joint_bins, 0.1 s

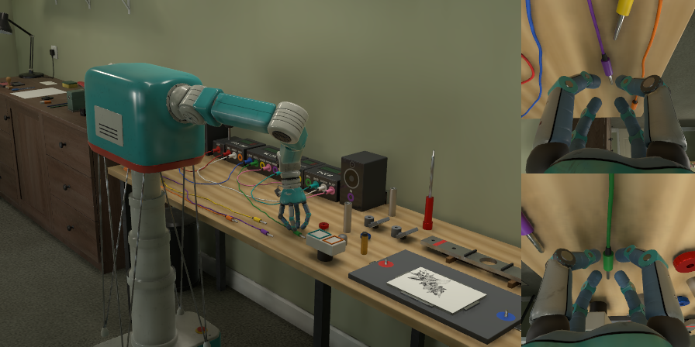R joints 42 86 -82 122 58 -67 111, 277 -464 778, -5 -25 -97, 60 -78 17, 28, tips 0 -21 123, 21 0 123, 0 21 123, -21 0 123. L joints 37 69 -71 142 50 -99 125, 237 336 820, 1 30 -95, -74 -64 -22, 28, tips 0 21 123, 21 0 123, 0 -21 123, -21 0 123. Torso joints 456. Base. Camera -1074 -1942 1611, 60 74 -31, 78 -63 0

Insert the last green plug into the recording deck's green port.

127 126 128 126 126 129 129 52 128 130 128 126 128 128 128 126 128 130 128 128 128 128 128 128 128 128 128 58 128 128 128 128 128 128 128 128 128 128 128 128 128 128 128 128
